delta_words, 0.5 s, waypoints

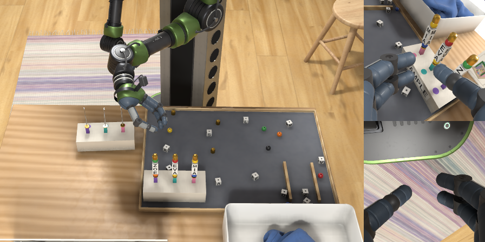R -208 1554 1721, 0 100 0, -62 0 -78, 27, tips 0 -23 145, 12 22 147, -12 22 147. L -45 1101 1014, 69 43 -59, -55 -23 -80, 20, tips 0 19 145, 12 -18 147, -12 -18 147. Base. Camera 2102, 2 73 68, 100 -2 0

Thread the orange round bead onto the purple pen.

R tipaway 0 close 1t500500500i500500500m500500500 L right 159 down 19 near 3 tipaway 5 ccw 28 tipleft 20 open 1t500499500i500500500m500500500 B500500500
